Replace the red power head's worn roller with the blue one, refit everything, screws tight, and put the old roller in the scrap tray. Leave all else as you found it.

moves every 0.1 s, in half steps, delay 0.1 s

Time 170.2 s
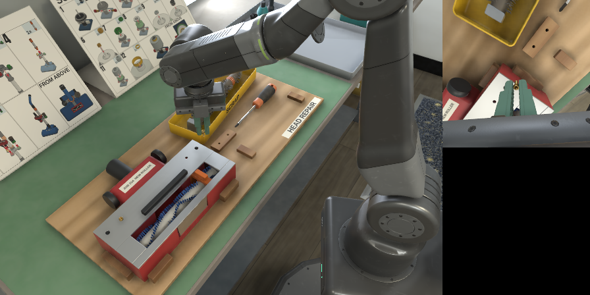C548 R481657405500600500598500519008e541544361

R465498452500398500500
R467498454500404502500
R474500465498424502500
R483500476498448500500
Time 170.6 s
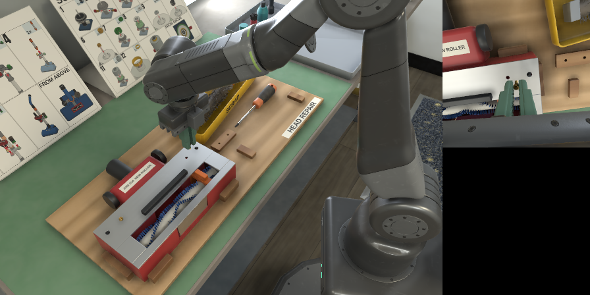C548 R472657394500600500556500583008e538545357

R491500487500474500500
R498498496
hold
hold
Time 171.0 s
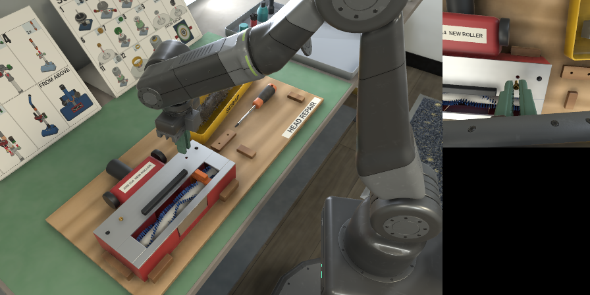C548 R471657393500600500546500589008e537545356

R502500500500500500500
hold
R502504498
R502512500
R504516500
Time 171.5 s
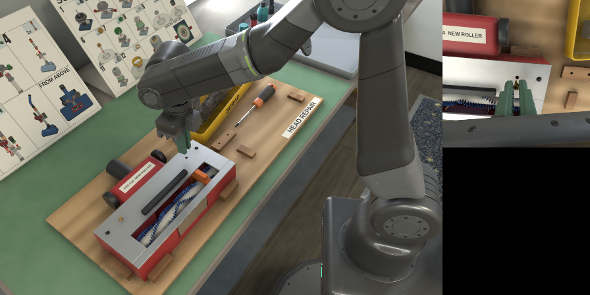C548 R471658393500600500546500589008e537545356

R504516500
R502512500
R500506500
R500502498
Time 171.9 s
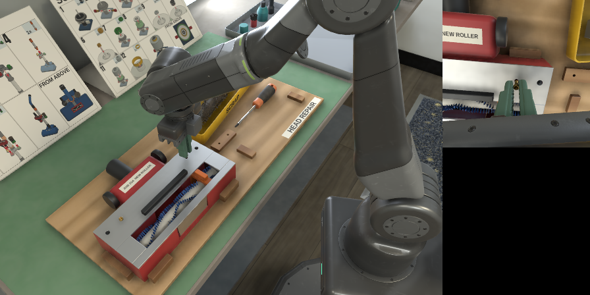C548 R471661393500600500546500589008e535546357

hold
R502502498
R504502498
R504502500
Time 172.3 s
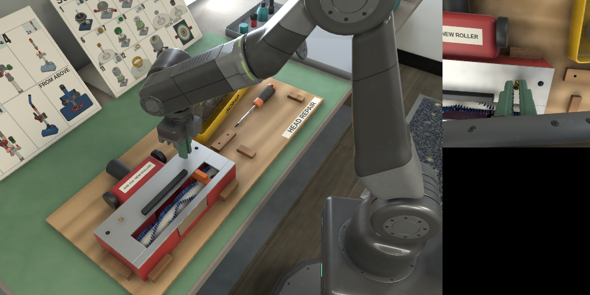C548 R471662393500600500546500589008e534546357

R502502502
R500502502
R498502498
hold
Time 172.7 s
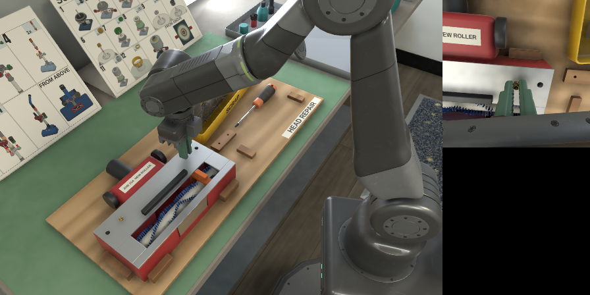C548 R471663393500600500546500589008e534546357

R502500496
hold
R504498498
R504498500
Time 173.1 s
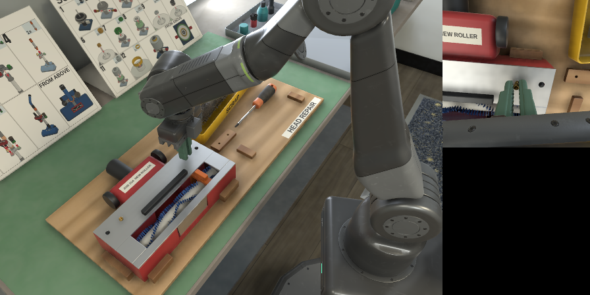C548 R471663393500600500546500589008e534546357

R504498502
R502500502
R500500500
R500500498
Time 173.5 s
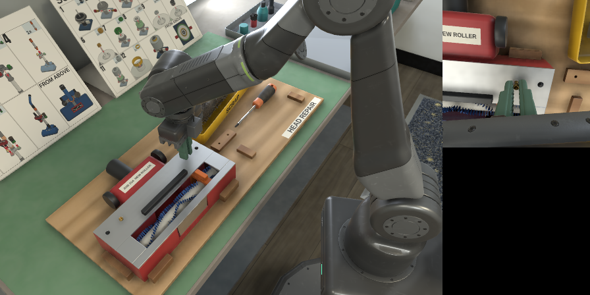C548 R471663393500600500546500589008e534546357

hold
R502500498
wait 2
R502504500
R502510500
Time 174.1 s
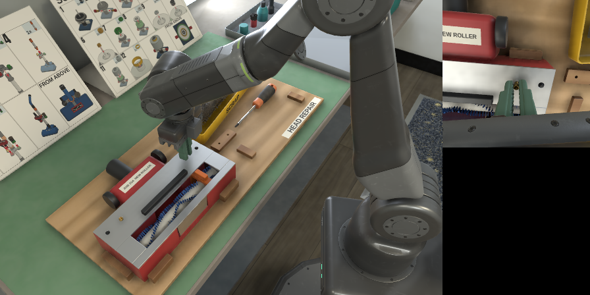C548 R471663393500600500546500589008e534546357

R502508498
R502504498500508500500
R502500498500546500500
R502500498500588500500
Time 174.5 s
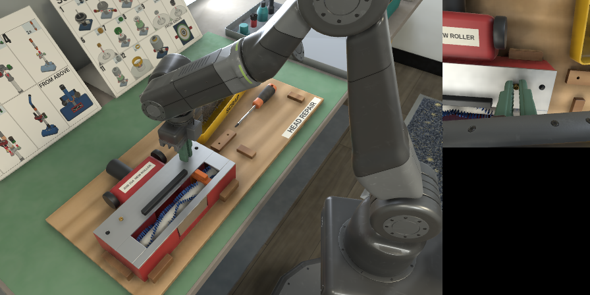C548 R471665393500600500548500588008e533547358

R502500498500608500500
R502500498500610500500
R502500498500612500500
R502500498500612500500
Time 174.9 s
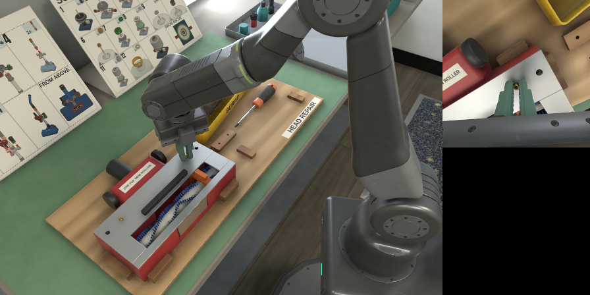C548 R471665393500600500594500533008e533547358

R502500498500612500500
R502500498500612500500
R502500500500612500500
R502500500500612500500
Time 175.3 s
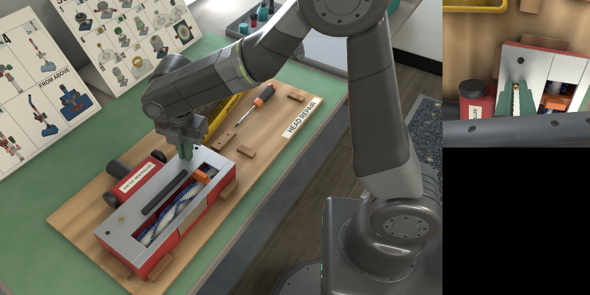C548 R471665393500600500587500451008e533547358

R502500500500612500500
R502500500500612500500
R502500500500612500500
R502500500500612500500
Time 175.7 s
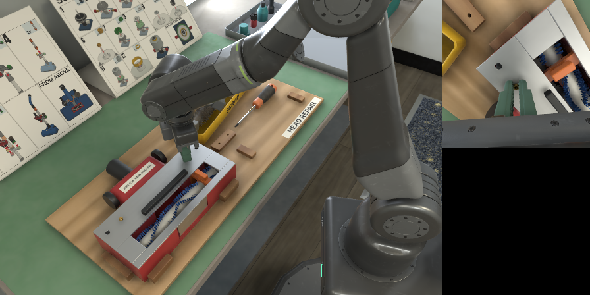C548 R471665393500600500521500402008e533547358

R502500500500610500500
R502500500500610500500
R502500500500612500500
R502500500500612500500
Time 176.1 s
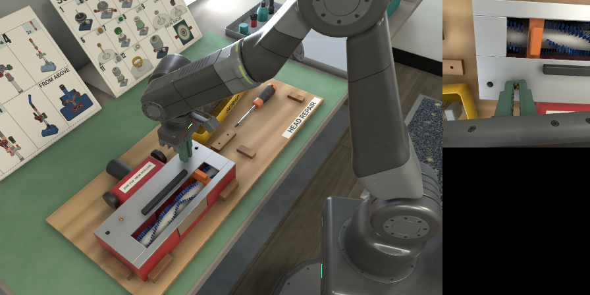C548 R471665393500600500442500419008e533547358

R502500500500612500500
R502500500500612500500
R502500500500612500500
R502500500500612500500
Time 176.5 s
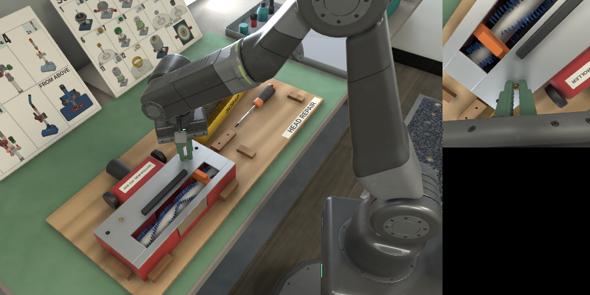C548 R471665393500600500401500490008e532547358

R502500500500612500500
R502500500500612500500
R502500498500612500500
R502500498500612500500
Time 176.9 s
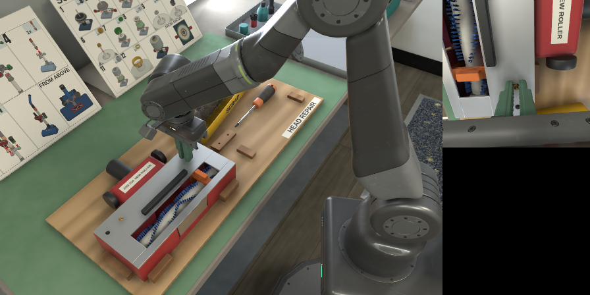C548 R471665393500600500426501568008e532547358

R502500498500612500500
R502500498500604500500
R502500498500564500500
R502500498500522500500
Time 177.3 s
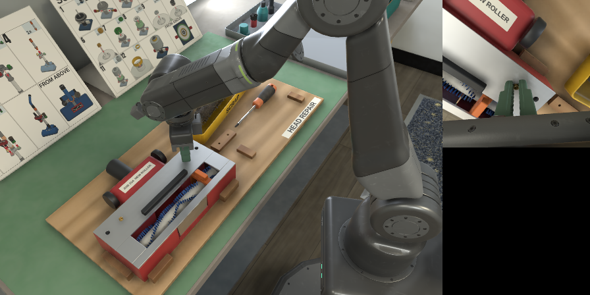C548 R471665393500600500499500600008e533547358

R502500498500504500500
hold
R502500498500500500511
hold
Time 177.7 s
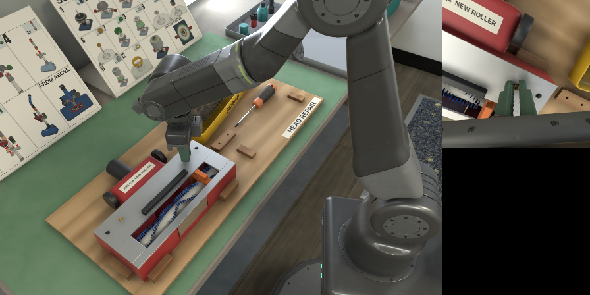C548 R471665393500600500509500600008e533547358

hold
hold
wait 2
R506478505500498502500
R511458513500494504522
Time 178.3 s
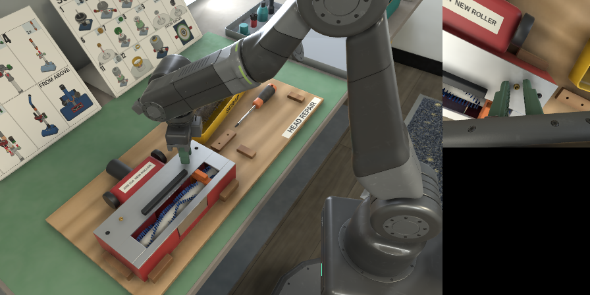C548 R471665393500600500509500600019e532547358

R532458540501486510500
R551472568498476514500
R563486583496470518500
R565494586494470517500
